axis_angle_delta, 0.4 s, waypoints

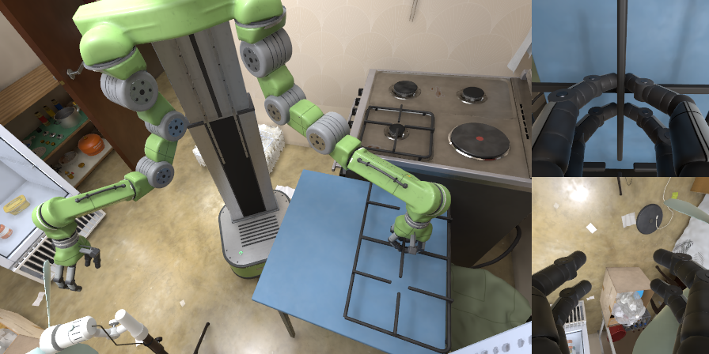R 387 -535 889, 25 -28 -93, 89 -32 33, 69, tips 18 -43 147, 18 42 147, -18 42 147, -18 -42 147. L 545 461 804, 0 0 -100, -57 -82 0, 1, tips 19 9 146, 18 -8 146, -18 -8 146, -18 9 146. Base. Camera 851 86 1659, -64 2 -76, 22 96 -16

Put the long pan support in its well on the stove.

right position: 0.0 0.0 0.0; gripper: 7.0; thumb: 0.0 -0.1 -0.1; index: 0.0 0.0 0.0; middle: 0.0 0.0 0.0; ring: 0.0 0.0 0.0
left position: 0.0 0.1 14.8; rotation: 0.67 -0.72 -0.18 0.1; gripper: 0.0; thumb: 0.0 -3.2 -2.2; index: 0.0 4.4 -3.6; middle: 0.0 4.5 -3.7; ring: 0.0 -4.5 -3.6
base: 0.0 0.0 0.0
